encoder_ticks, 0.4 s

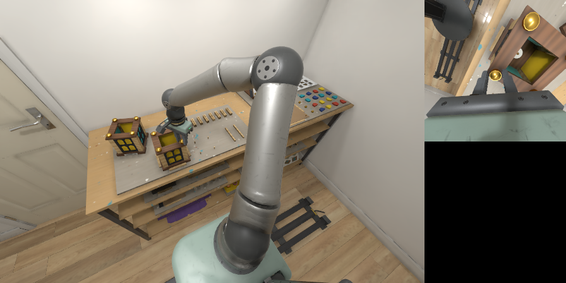R joints 45 36 64 113 -39 57 -87, 495 31 170, 0 0 -100, 82 57 0, 30. Torso joints 579. Base. Camera 2 116 727, 58 -29 -76, -44 -90 0
2562,2456,2775,3331,1605,2692,1058,30,579,0,0,2048

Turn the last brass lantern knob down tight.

2619,2552,2893,3331,1491,2768,569,30,579,0,0,2048
